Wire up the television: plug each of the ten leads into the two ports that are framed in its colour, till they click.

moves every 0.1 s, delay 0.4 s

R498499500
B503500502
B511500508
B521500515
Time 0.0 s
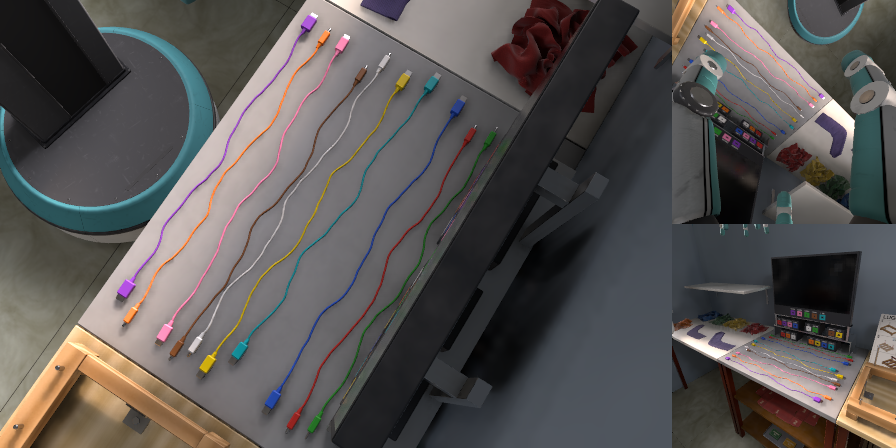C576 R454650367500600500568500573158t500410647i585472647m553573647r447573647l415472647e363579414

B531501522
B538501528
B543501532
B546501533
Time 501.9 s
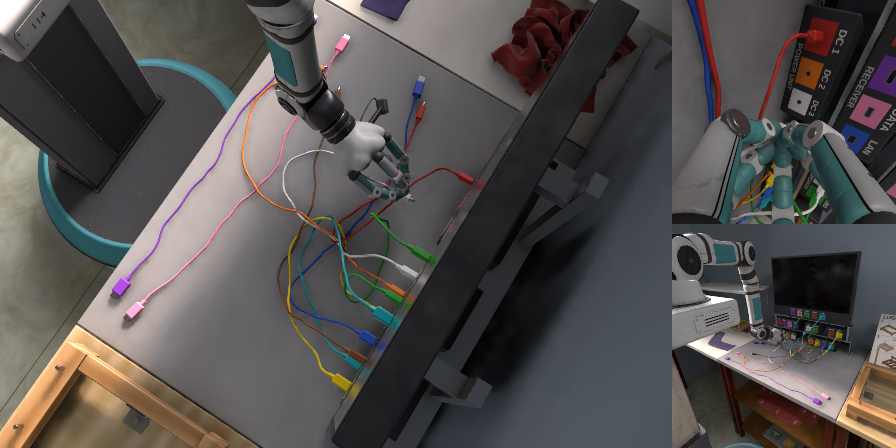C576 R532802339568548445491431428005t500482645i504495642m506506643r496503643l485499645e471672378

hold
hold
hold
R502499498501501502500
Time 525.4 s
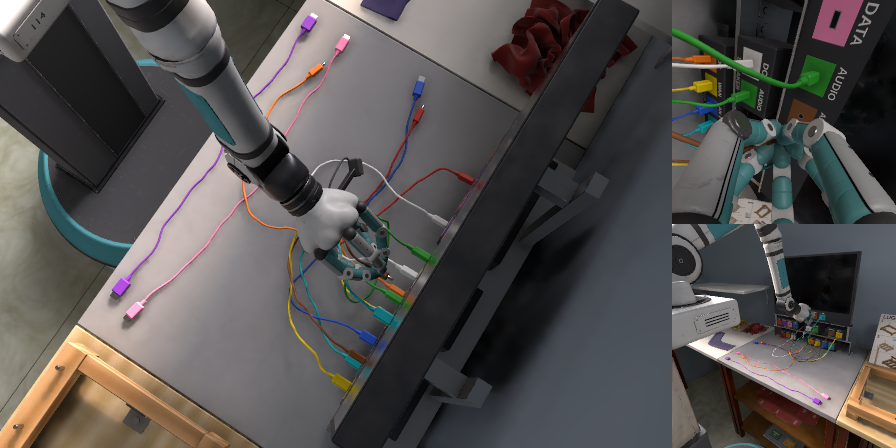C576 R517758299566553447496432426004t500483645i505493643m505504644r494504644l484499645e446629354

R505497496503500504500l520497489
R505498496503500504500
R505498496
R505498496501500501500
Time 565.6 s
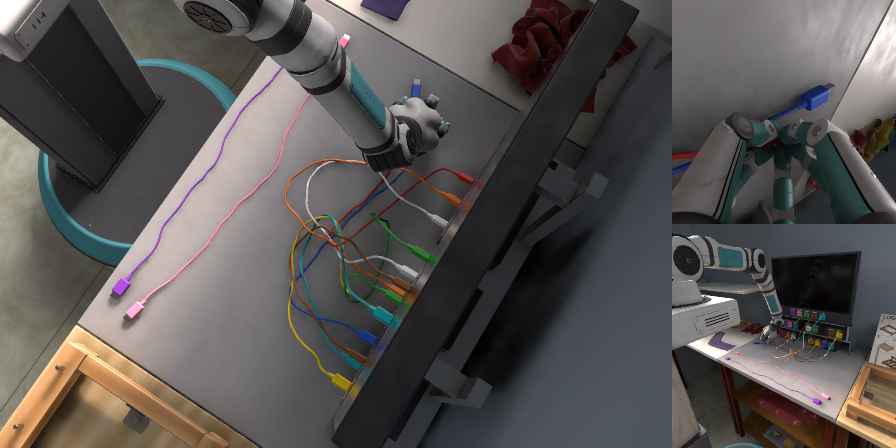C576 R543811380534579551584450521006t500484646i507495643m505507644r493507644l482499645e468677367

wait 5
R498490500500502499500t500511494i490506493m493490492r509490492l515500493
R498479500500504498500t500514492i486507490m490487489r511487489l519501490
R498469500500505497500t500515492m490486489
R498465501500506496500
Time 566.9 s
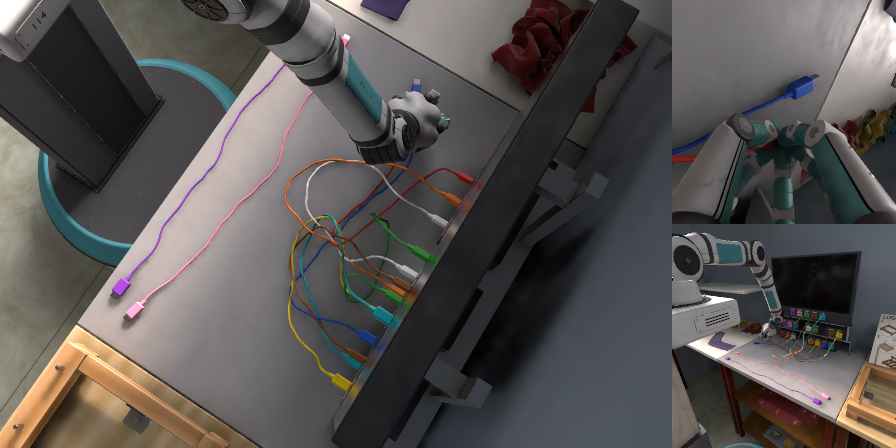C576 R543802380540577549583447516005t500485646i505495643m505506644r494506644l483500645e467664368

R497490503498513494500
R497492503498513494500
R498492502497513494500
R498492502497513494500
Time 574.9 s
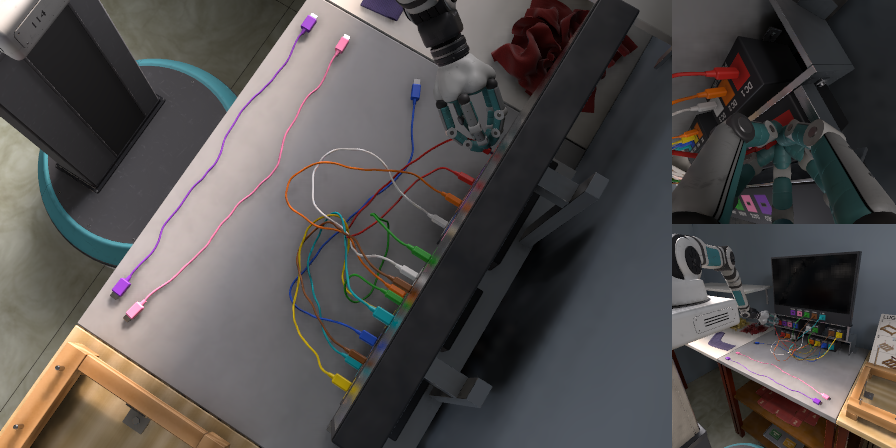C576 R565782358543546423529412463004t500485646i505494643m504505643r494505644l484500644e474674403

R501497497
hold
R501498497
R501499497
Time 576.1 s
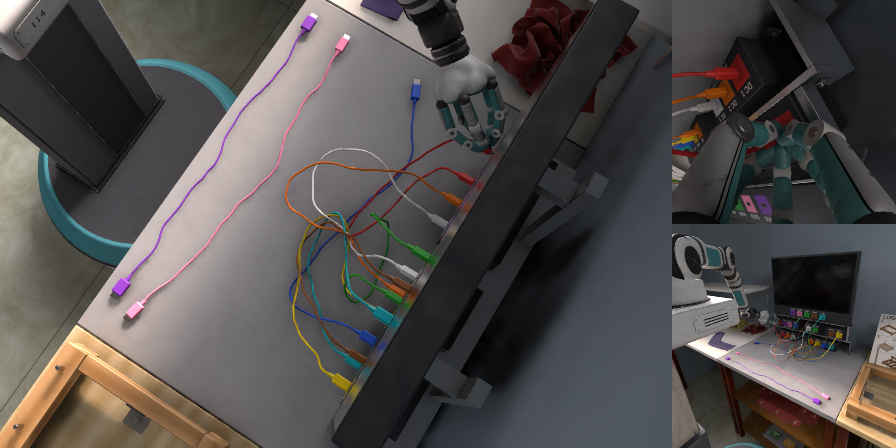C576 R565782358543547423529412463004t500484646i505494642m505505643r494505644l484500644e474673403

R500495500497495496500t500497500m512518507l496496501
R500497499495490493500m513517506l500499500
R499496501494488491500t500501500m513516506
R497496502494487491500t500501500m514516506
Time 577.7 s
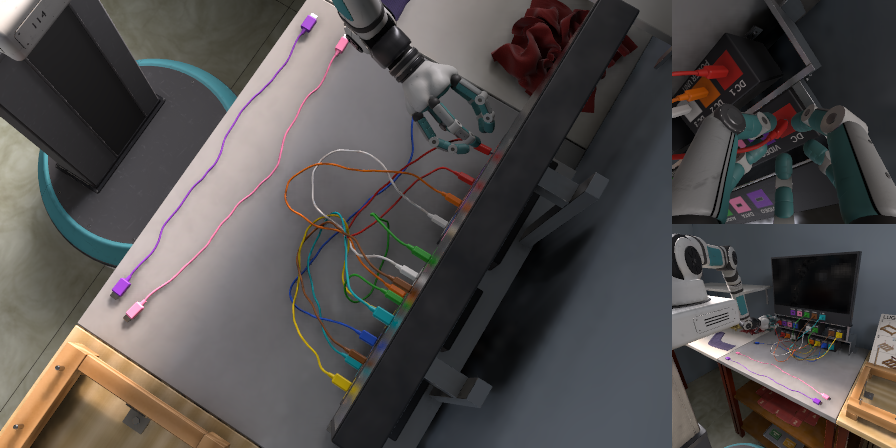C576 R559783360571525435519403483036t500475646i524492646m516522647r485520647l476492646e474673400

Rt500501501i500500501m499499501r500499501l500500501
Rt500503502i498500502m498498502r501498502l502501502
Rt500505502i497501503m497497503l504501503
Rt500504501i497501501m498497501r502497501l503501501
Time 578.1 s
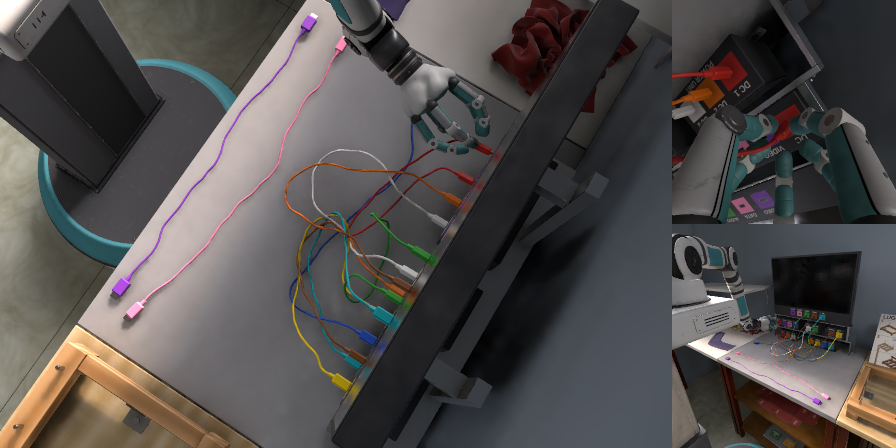C576 R559784360571525435519403483026t500479645i519494645m513517645r489516645l481494644e474674400

Rt500505500i495502500m497495500r503496500l505501500
Rt500503499i495502498m497496498r503496498l505501498
Rt500507496i490503495m494491495r506493495l510503495
Rt500507496r505493495l510503495
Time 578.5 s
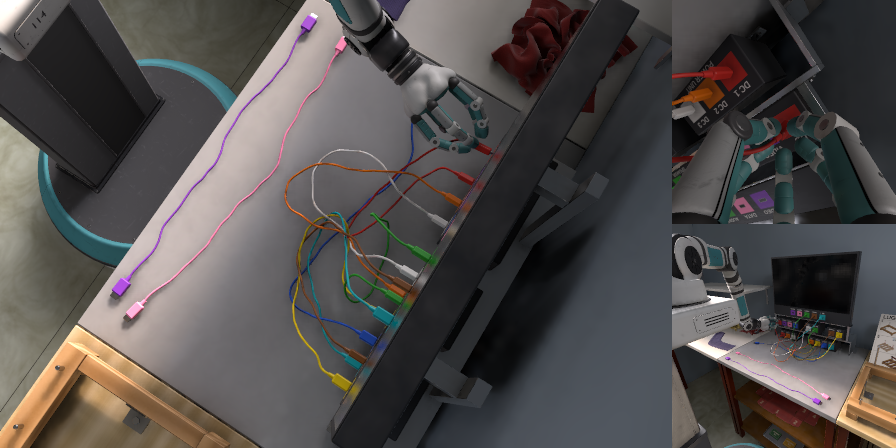C576 R559784360571525435519403483019t500483647i516495647m510514647r489514647l484495647e474674400

Rr504495497
Rt500506498i495502497m496495497l509502496
Rt500507497i493503496m495494496r504495497l510502495
Rt500508496i491503495m494492495r505493495l512502493
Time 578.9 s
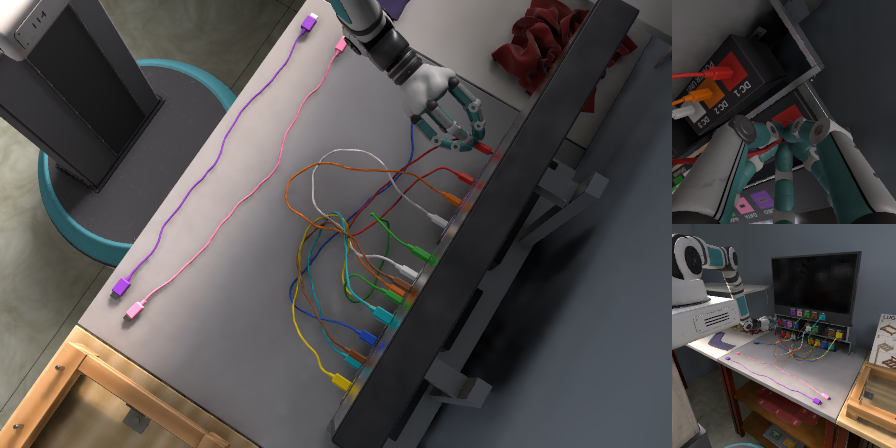C576 R559784360571525435519403483007t500487646i510496644m506509645r493509644l487497646e474674400

Rr506493495l513502493
Rt500508496i491504495m494492495r506493495
Rm494492494r506493495
hold
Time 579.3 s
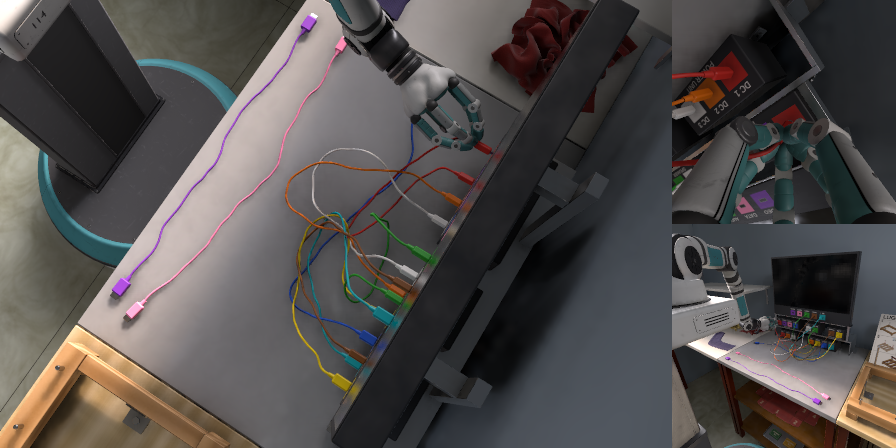C576 R559784360571525435519403483005t500488646i509497644m506508645r494508644l487497646e474674400

hold
R501498499t500507496i493503496m496493495r505494496l511502494
R503497498t500506497i494503497m496494496r504495497
R505496497l510502495
R506496495
R507497493m496495496r504496497
R508498492t500505497i495502498m497495497r504497498l509501496
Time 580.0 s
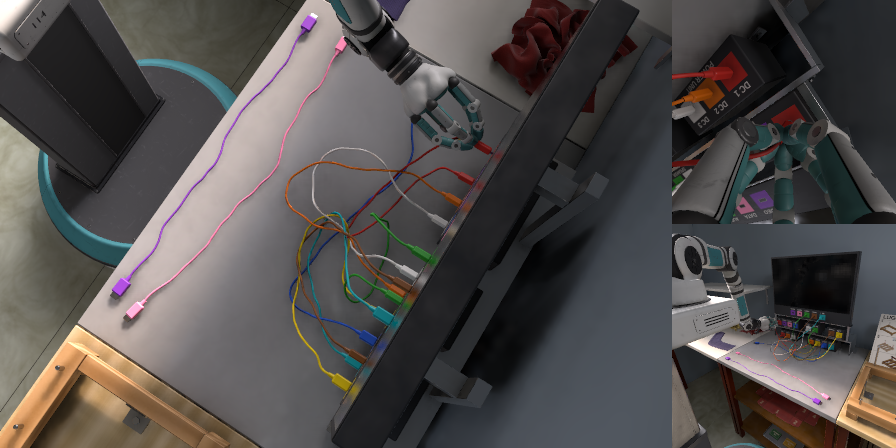C576 R559784360571526435519403483005t500488646i508497644m505508645r494508644l487497646e474674400

R509498492i496502498m497496497r503498498l508501496
R510498492
R511497492
R513496491t500507496i493503496m496494495r505495496l511502494
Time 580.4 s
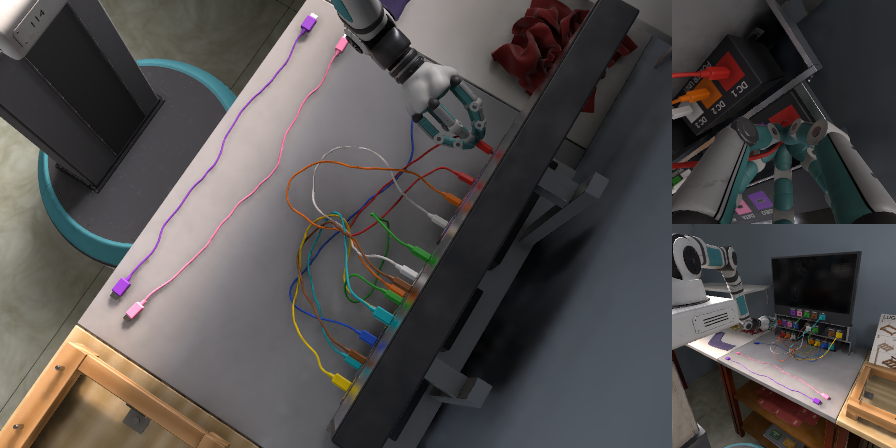C576 R560783360571526435519403483005t500488646i508496644m505508645r494507644l488498646e474674400

R514495489t500510494i490505494m493490493r508492494l515504491
R516495488t500512493i488506493m492489492r509491493l518505490
Rm492489492r509491493
R501501498500500500500t500513493i487506493
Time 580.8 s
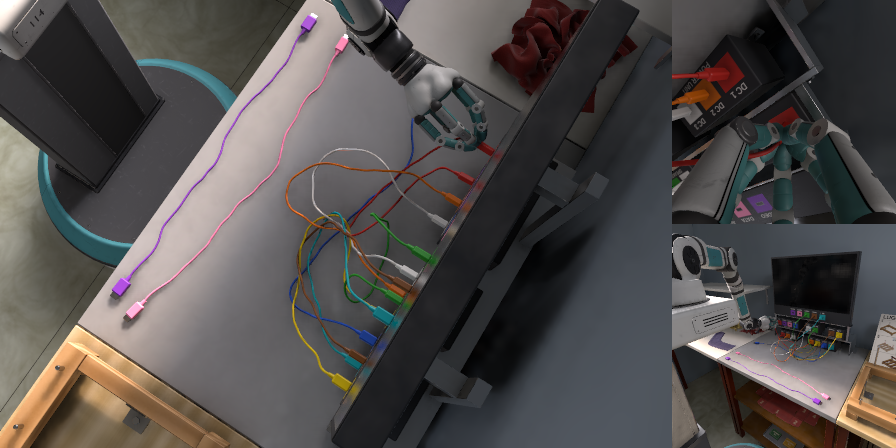C576 R561783359571526435520404483005t500487646i508496644m505508644r493507644l487497646e474675399

hold
hold
hold
hold
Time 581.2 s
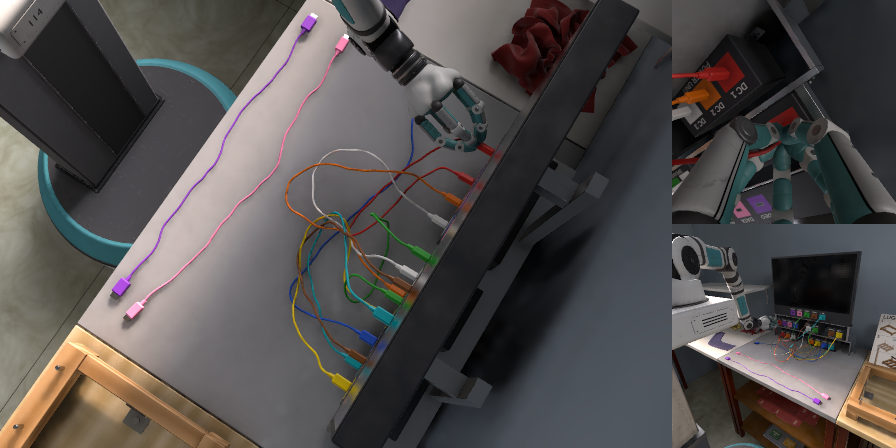C576 R560783359571527435520404483004t500487646i508495643m504506644r493506643l487496646e474674399

hold
R501499497501500501500t500512493r509490492
R499498499t500506496i494503495m496495495r505495496l511502493
R496497501501500502500t500495499i506499500m504505500r497506500l498498498
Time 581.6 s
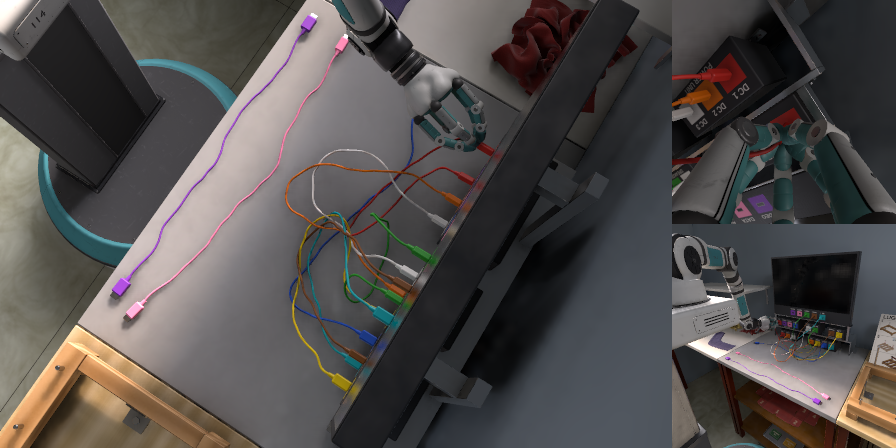C576 R560784359571527435521404483004t500488646i508496644m505507644r494507644l488497646e474674399

R491496504501500504500t500488500i515496502m509512502r492513502l490495500
R486492509502500506500t500488501i515496503m509512502r492513503l488494501
R482487511503500508500l489496502
R481477511504500510500i505499501m503504501l495499501
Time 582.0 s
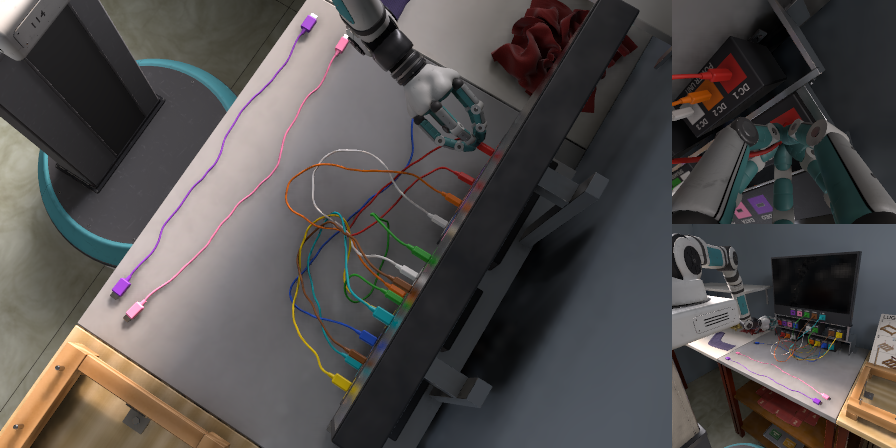C576 R560784359571528435522404482005t500488646i508496644m505508644r494507644l488497646e474672399

R481470511504499511500
R480470513505495510500
R480477513507490508500
R482488511508486506500
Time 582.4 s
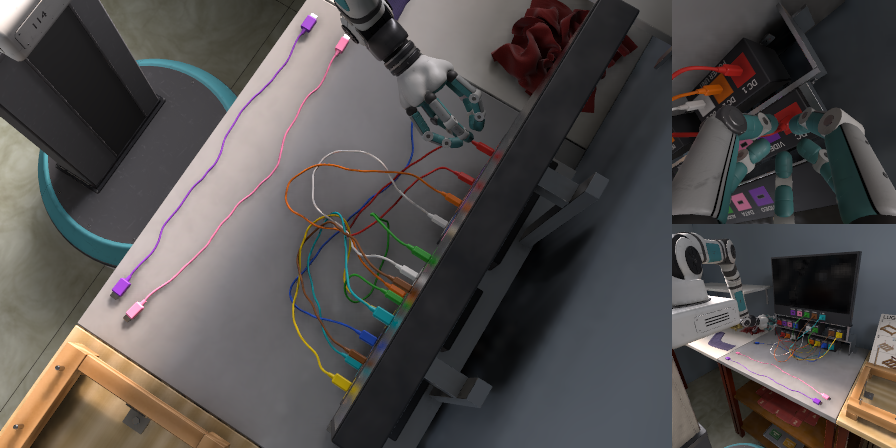C576 R554780363567538436532407479032t500475647i523492646m514519646r486519646l476492646e472659402

R485497510507484504500
R487500509507484503500
R489498508507483502500t500498500i502499500m501502500r499502500l499499500
R491497506507483502500t500495500i505498500m503505500r497505500l495498500
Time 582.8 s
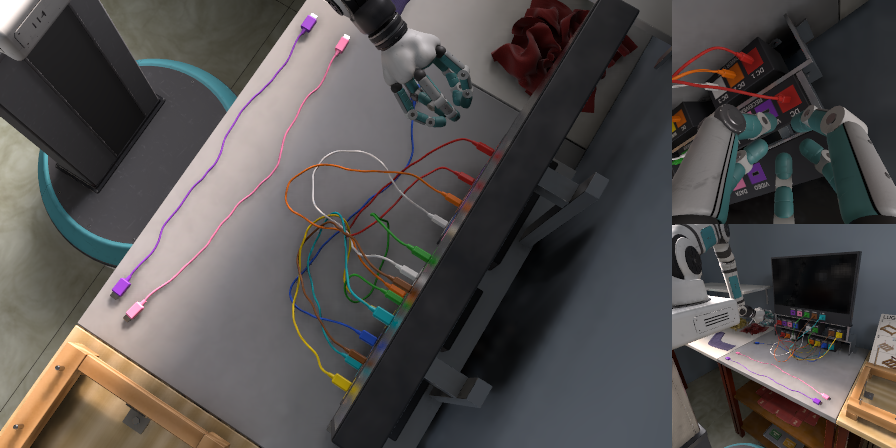C576 R546770369568551448546415476034t500475647i524492646m514520646r485520646l476492646e466641400

R493497505508483503500t500495500i505498500m503505500
R494497505507483504500
R495498504507483504500
R497498503507483504500
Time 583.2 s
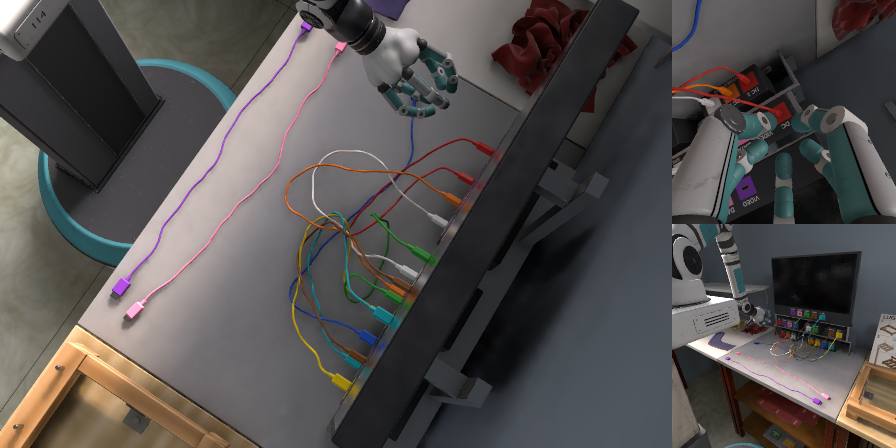C576 R542770374575559471555419480036t500474647i525492646m515521646r485521646l475492646e463635392

R499498502506483504500
R500499502506483505500
R501499502505482505500
R501499501505483506500
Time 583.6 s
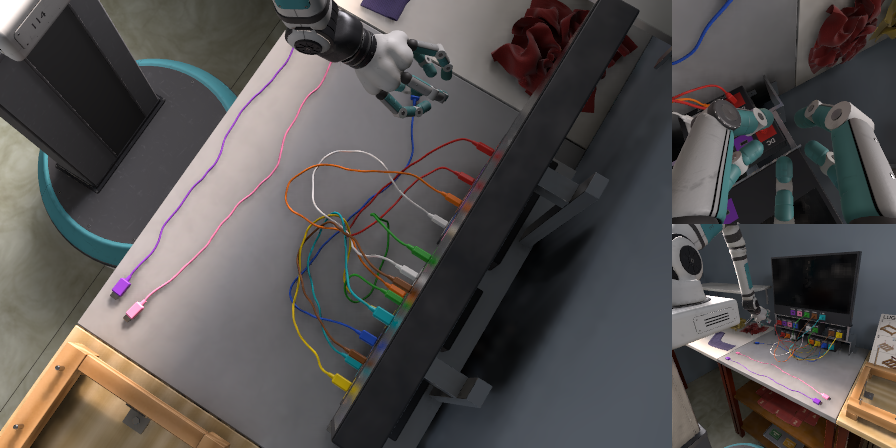C576 R540769377576565497564425487045t500470647i529490646m518525646r482525646l471490646e460631383

R501500502505483506500
R501501502504483506500
R500501503504483506500
R499502504503483507500
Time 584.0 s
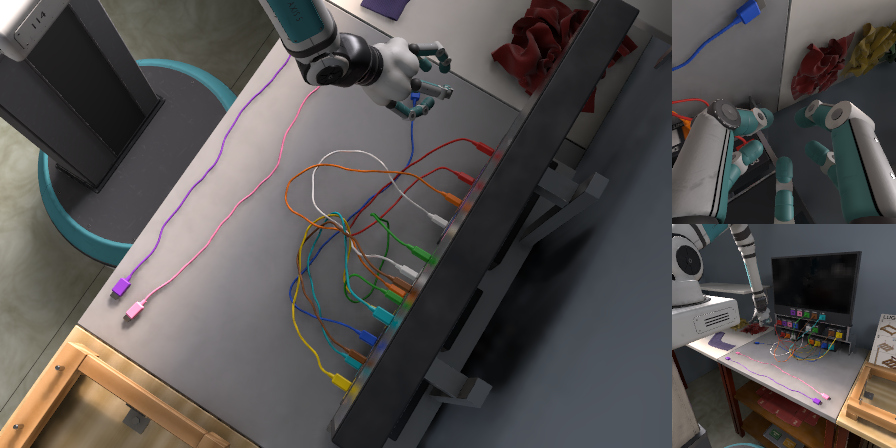C576 R540769379569570520572430499045t500469647i529490647m518525646r482525646l471490646e459632376

R499502504503483507500
R499502504502483507500
R498505504502483508500
R498517504501484507500
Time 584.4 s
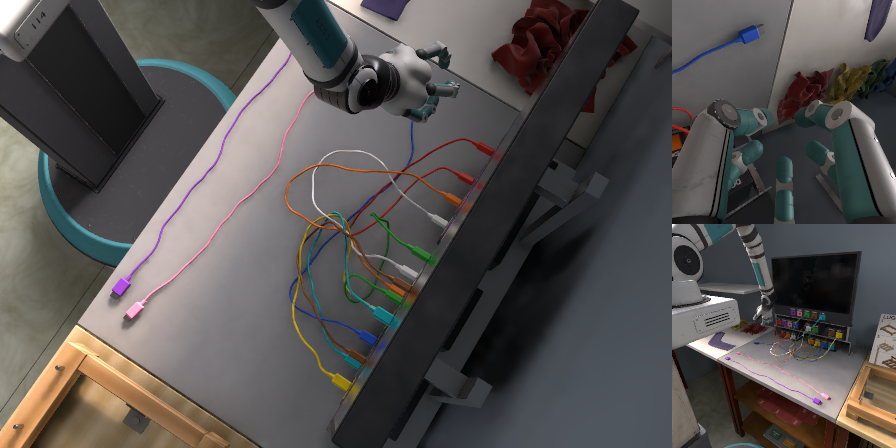C576 R540770380554574540577437513045t500469647i529490647m518525646r482525646l471490646e459636372

R498530503500487506500
R498538503500490505500
R498539502500493503500
R498534502500495502500
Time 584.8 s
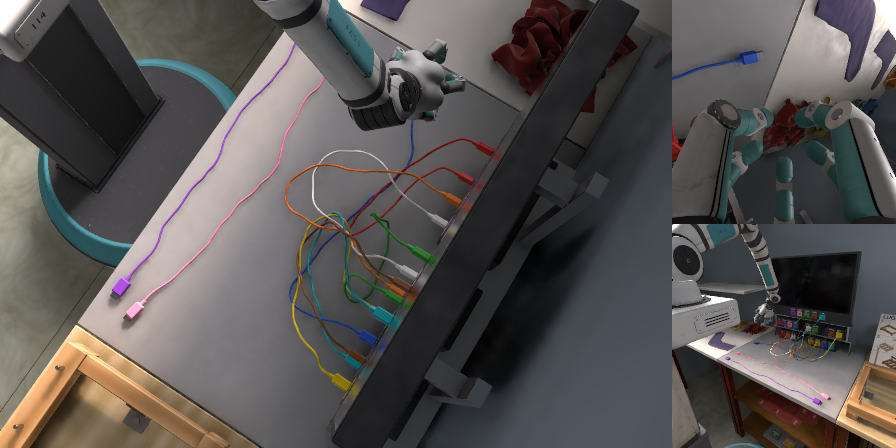C576 R540773382534578553578445531045t500469647i529490647m518525646r482525646l471490646e463644370

R499525501500496501500
R499513501
hold
hold
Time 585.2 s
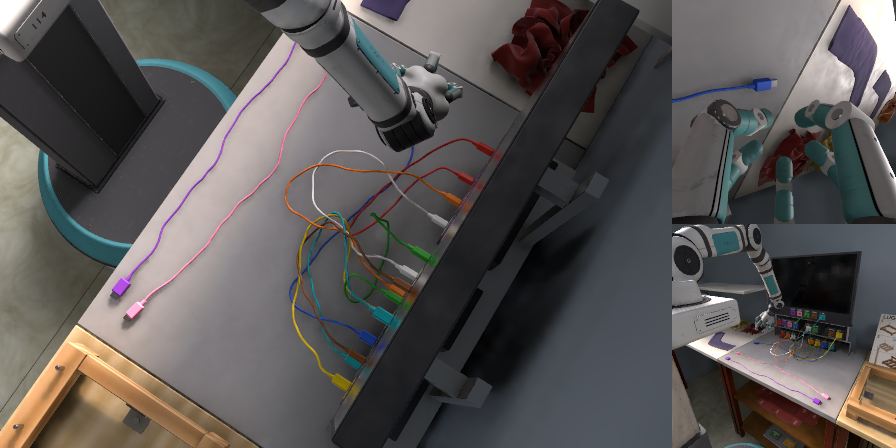C576 R539790384521579557576450541045t500469647i529490647m518525646r482525646l471490646e467661369

hold
hold
R499509505500496500500
R499519510501492500500
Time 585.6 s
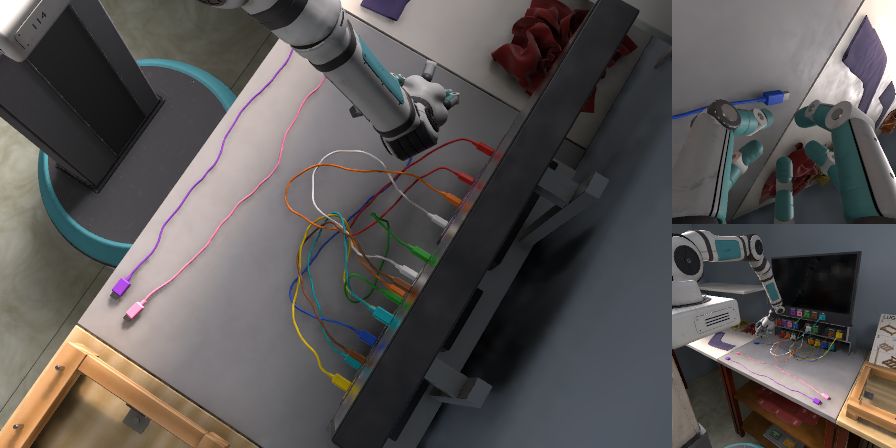C576 R539795384518580558576451544045t500469647i529490647m518525646r482525646l471490646e468664369

R498523514501491500500
R499520513500492500500
R499517512500493500500
R500513511501495499500
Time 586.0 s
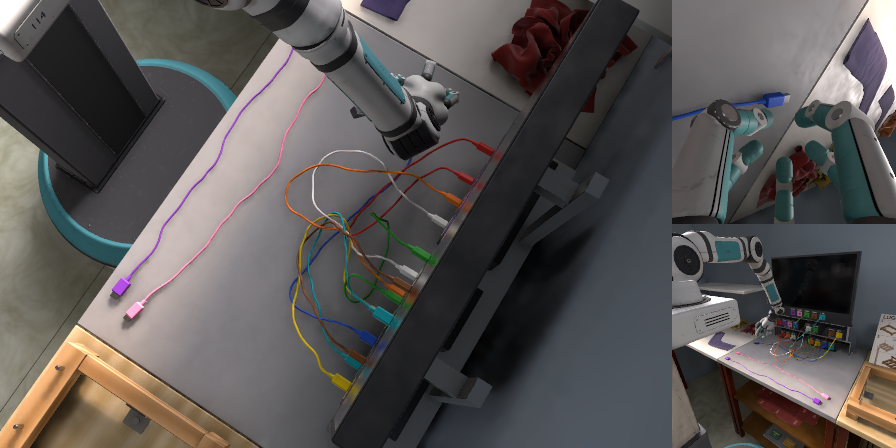C576 R539799386515579559573451548045t500469647i529490647m518525646r482525646l471490646e469670370

R500509511501497499500
R499506509500498500500t500502500i499501500m500499500r501499500l501501500
R499504505t500506500i495502500m498496500r503496500l505502500
R499504502t500509500i492503500m495493500r505493500l508503500
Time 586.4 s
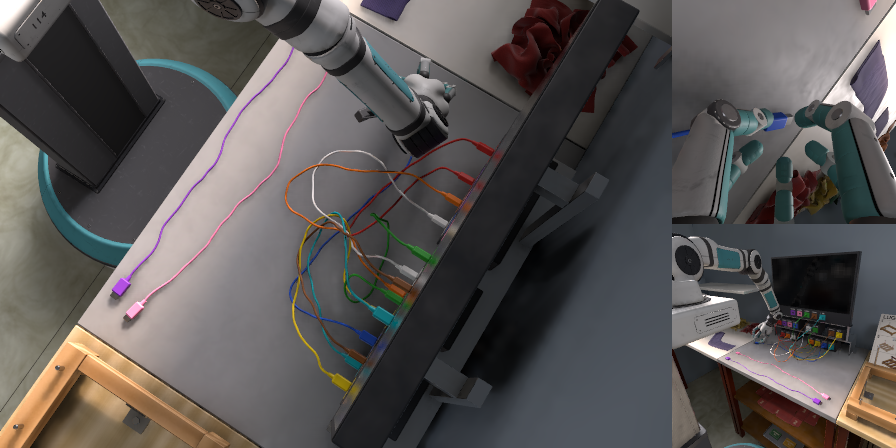C576 R539807392509579561568451555045t500469647i529490647m518525646r482525646l471490646e470680373

R499502500t500510500i490503500m494491500r506492500l510503500
R499501500t500501500i489503500m493490500r506491500l500499500
Rt500497499i489503500m493490500r507491500
R499500500t500505497i497501497m498497497r502497497l508500496
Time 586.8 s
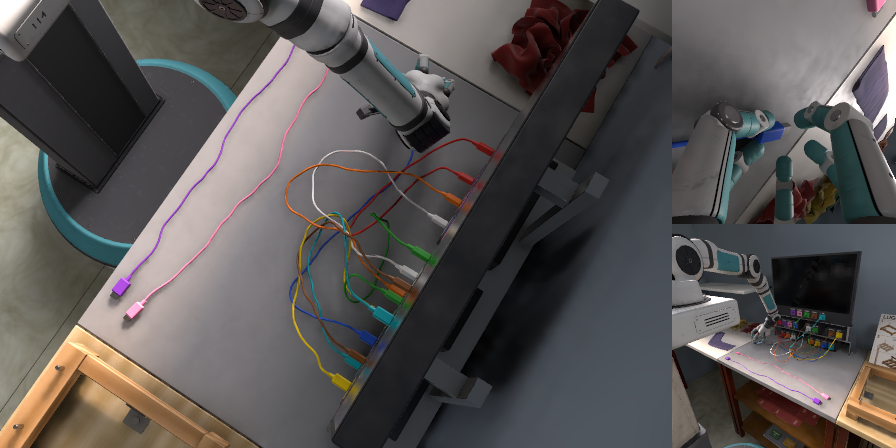C576 R540810395507579561567451556037t500475647i525492647m516522647r485522647l474492647e470683374

Rt500510496i494502494m497495494r503495494l514502494
Rt500513495i492503492m495493492r505493492l518504492
Rm496495495r504494495l517500493
Ri496502497l515495494
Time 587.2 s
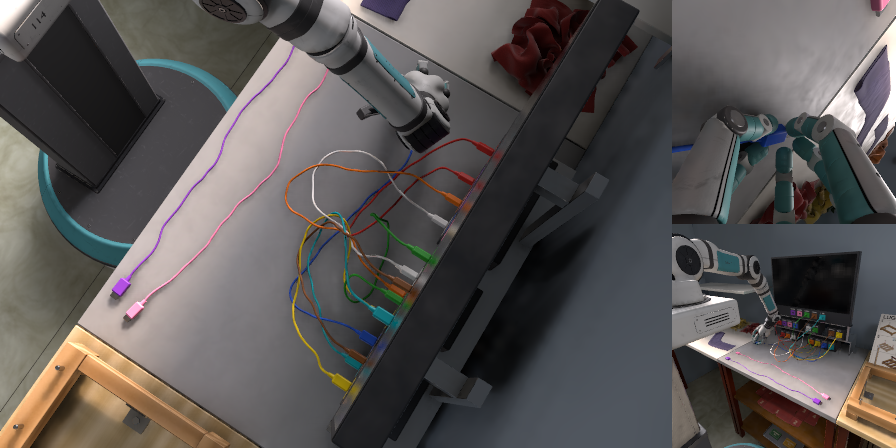C576 R540811395507579561567451556019t500477646i514495646m509512646r491512646l476494646e470684374

Rl514493495
Rl514492495
hold
hold
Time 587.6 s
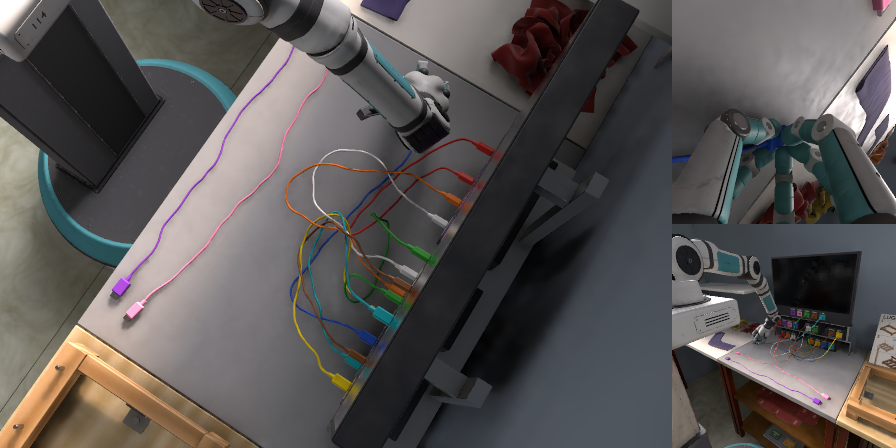C576 R540811394507579561567451556011t500481645i510496641m506509641r493509641l480501644e470684374

hold
Rr503497498l515491495
hold
R498498500
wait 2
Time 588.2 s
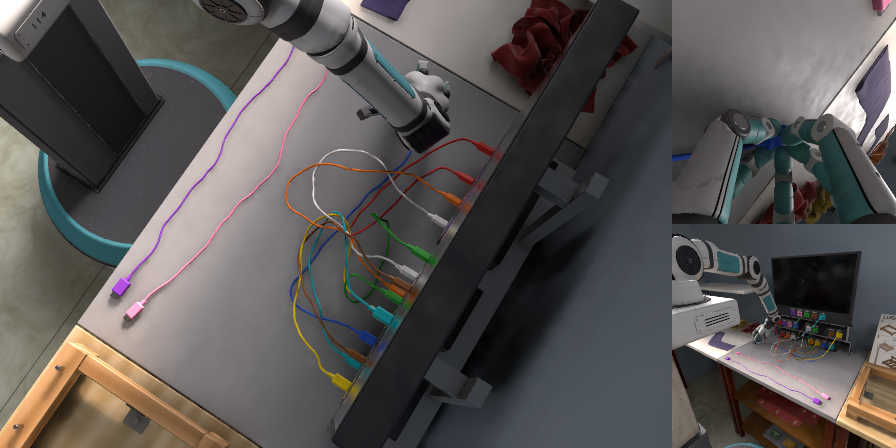C576 R540811394507579561567451556011t500481646i510496641m506508641r493509641l480500645e470684374

Ri497502499l515490494
hold
R498497500t500513493i495503497m497496497r504495497l518490492
R497490499501503500500t500514492i493505495m496494496r506494495l521490490
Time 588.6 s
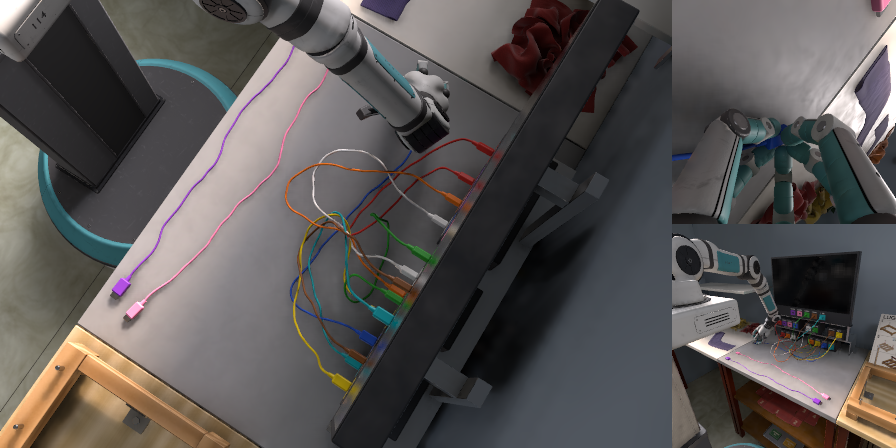C576 R539811395507579561567451556011t500481646i510496641m506508641r493509641l480500645e470684374

R496481497501506500500i492505494m495494495
R495474495501509500500t500513493l521489490
R494472494502512500500t500514493i493503496m496494496r506494495l521490490
R493472493503515501500
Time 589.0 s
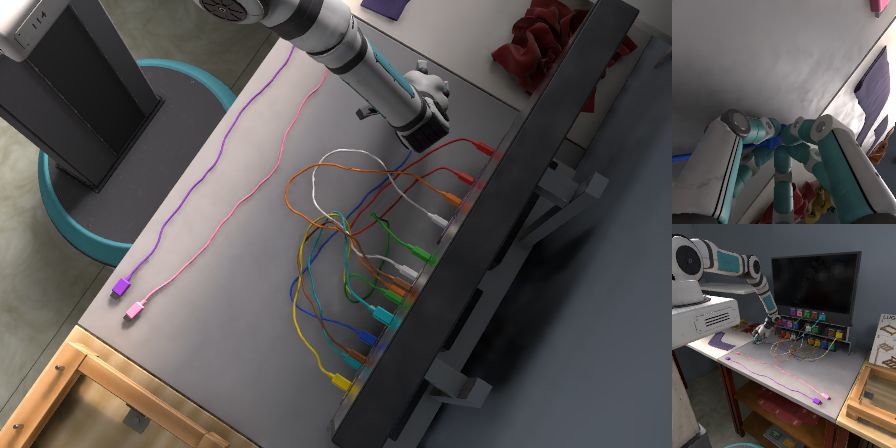C576 R539809395508579561568450554011t500481646i509496641m506508640r493508641l480499645e470681374

R491473492503516501500
R490474491503517501500i495504496l520489490
R490476491503518500500
R490480492503518500500
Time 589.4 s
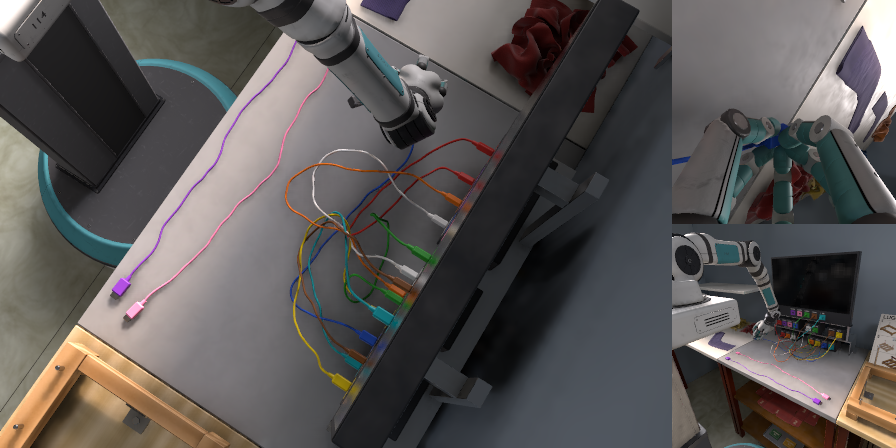C576 R538798392519577561576449540010t500480646i507496640m505507640r493507641l481499645e469666372

R490482492503518500500
R490484491503518500500
R489485490503518499500
R489486490503518499500
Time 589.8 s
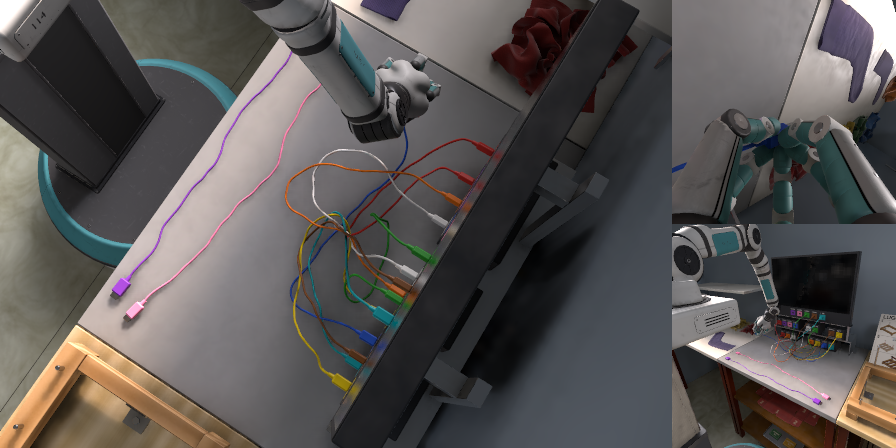C576 R534788388534575557584449516010t500480646i506496640m505507640r493507641l481499645e465652369

R489487490503518499500
R490489489503518499500
R490490488502518499500
R490490487502518498500
